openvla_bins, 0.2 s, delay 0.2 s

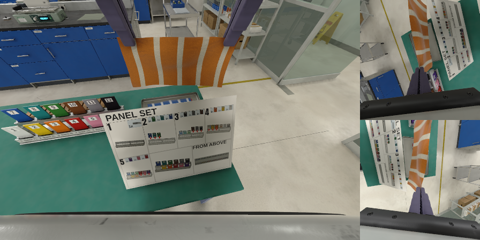R 106 -173 265, 0 18 98, 0 -98 18, 2. L -109 -174 265, 0 17 99, 0 99 -17, 2. Base. Head 0 52. Camera 537, 0 -62 -79

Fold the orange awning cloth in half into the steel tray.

128 128 128 128 128 128 2 128 128 128 128 128 128 2 131 128 134 128 128
